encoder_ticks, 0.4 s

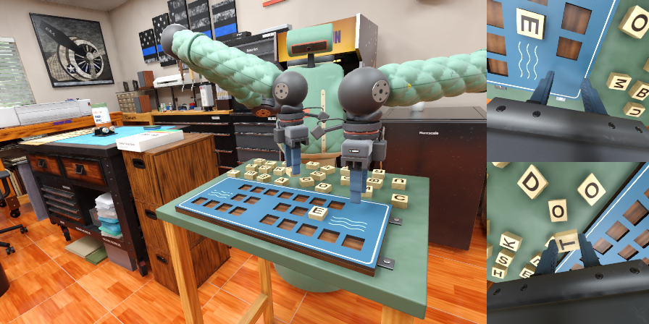R joints 126 28 -127 107 -63 66 -52, 734 -76 64, -1 0 -100, 91 42 -1, 35. L joints 100 28 -97 87 98 -88 -55, 870 66 53, 1 0 -100, -93 38 -1, 46. Torso joints 508. Base. Camera 1390 -45 297, -92 -24 -30, -22 97 -10
3478,2370,607,3265,1326,2804,1459,35,3184,2371,948,3032,3160,1045,1426,46,508,0,0,2048

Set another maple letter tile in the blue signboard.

3415,2335,616,3088,1339,2840,1759,24,3194,2470,936,3122,3163,1050,1420,46,508,0,0,2048
